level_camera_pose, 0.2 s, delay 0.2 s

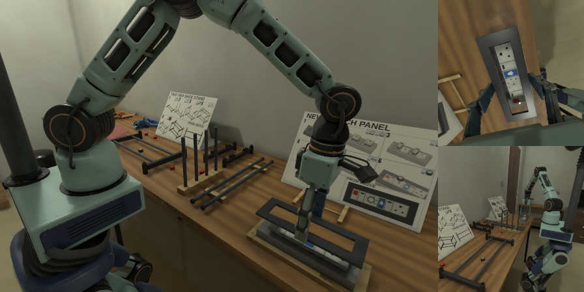R 217 346 401, -1 100 1, -66 0 -75, 89. Base. Camera 445, 0 36 93, 100 -1 0
R554587350499600501434500425089 B500500500

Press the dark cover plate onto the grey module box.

R554592350500600500434500425078
